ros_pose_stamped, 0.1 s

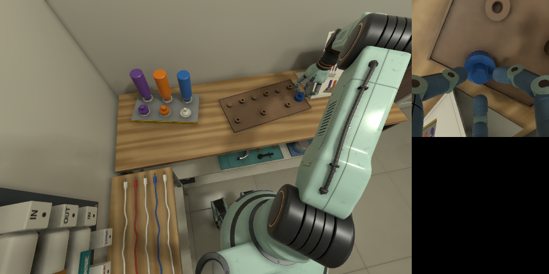R 460 -415 866, -1 1 -100, 100 9 0, 34, tips 0 -25 146, 22 12 146, -22 13 146. Base. Head -14 64. Camera 32 195 1507, 42 -11 -90, -25 -97 0
pose: {position: {x: 0.4600, y: -0.4150, z: 0.8661}, orientation: {x: -0.676, y: -0.737, z: 0.000, w: 0.004}}
gripper: {position: 0.0341}
thumb: {thumb_x: 0.0000, thumb_y: -0.0248, thumb_z: 0.1463}
index: {index_x: 0.0218, index_y: 0.0124, index_z: 0.1462}
middle: {middle_x: -0.0217, middle_y: 0.0127, middle_z: 0.1465}
base: {forward: 0.0000, left: 0.0000, turn_left: 0.000}
head: {pan: -0.251, tilt: 1.119}

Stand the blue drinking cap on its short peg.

pose: {position: {x: 0.4597, y: -0.4149, z: 0.8527}, orientation: {x: -0.676, y: -0.737, z: 0.000, w: 0.003}}
thumb: {thumb_x: 0.0000, thumb_y: -0.0247, thumb_z: 0.1463}
index: {index_x: 0.0222, index_y: 0.0125, index_z: 0.1464}
middle: {middle_x: -0.0223, middle_y: 0.0131, middle_z: 0.1466}
